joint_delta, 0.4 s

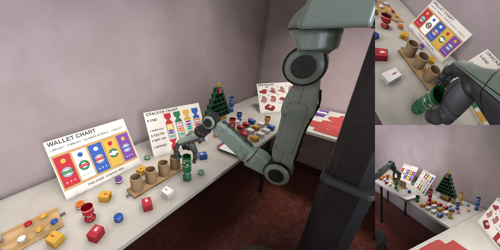R joints -12 -4 125 5 -84 -7, 505 130 140, 0 0 -100, 94 34 0, 69, tips 20 12 149, 31 101 150, 8 100 150, -13 48 80. Torso joints 699. Base. Camera -130 704 727, 67 -62 -42, -69 -73 -2

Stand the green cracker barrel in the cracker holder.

R500500500500500500486t500507500i500492500m500492500r500500500
